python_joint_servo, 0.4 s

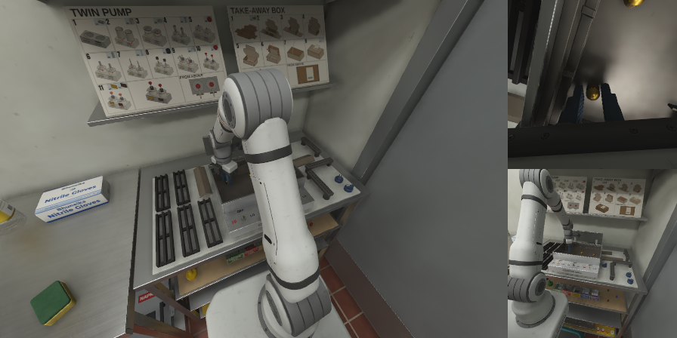R joints -5 26 109 0 45 -113, 553 44 962, 0 0 -100, -88 -48 0, 23. Torso joints 505. Base. Camera 1 121 1542, 68 -25 -68, -35 -94 0
arm.servo_j([-0.090, 0.447, 1.908, -0.001, 0.789, -1.977])
arm.gripper.move(0.023)
torso.move(0.505)
base.move(0.000, 0.000, 0.000)

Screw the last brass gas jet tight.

arm.servo_j([-0.091, 0.449, 1.907, -0.001, 0.789, -2.039])
arm.gripper.move(0.000)
